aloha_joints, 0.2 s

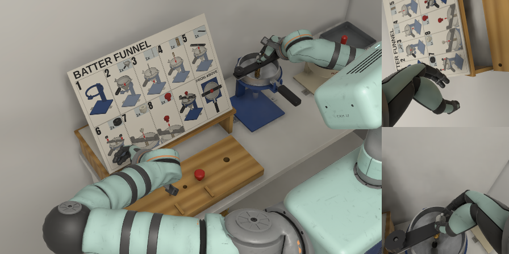R joints 44 53 -37 100 52 -88 133, 597 -272 229, 42 36 -83, 65 -76 0, 7, tips 13 25 104, 13 53 105, 6 37 53. L joints 76 72 -93 127 43 -86 74, 485 273 218, 38 60 -71, -85 53 0, 40, tips 12 -13 104, 18 -66 106, 3 -65 105. Torso joints 329. Base. Camera -239 542 1230, 55 -37 -75, -57 -82 -1
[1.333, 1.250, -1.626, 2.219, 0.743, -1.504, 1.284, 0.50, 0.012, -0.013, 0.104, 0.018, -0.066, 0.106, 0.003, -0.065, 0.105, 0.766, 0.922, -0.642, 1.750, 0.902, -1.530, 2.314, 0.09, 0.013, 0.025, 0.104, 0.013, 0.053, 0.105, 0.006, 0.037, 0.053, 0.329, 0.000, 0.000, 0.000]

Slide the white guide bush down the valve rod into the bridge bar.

[1.332, 1.250, -1.627, 2.219, 0.741, -1.504, 1.285, 0.50, 0.012, -0.013, 0.104, 0.018, -0.065, 0.105, 0.003, -0.065, 0.105, 0.768, 0.929, -0.659, 1.749, 0.897, -1.517, 2.323, 0.00, 0.013, 0.032, 0.102, 0.014, 0.046, 0.103, 0.005, 0.037, 0.053, 0.329, 0.000, 0.000, 0.000]
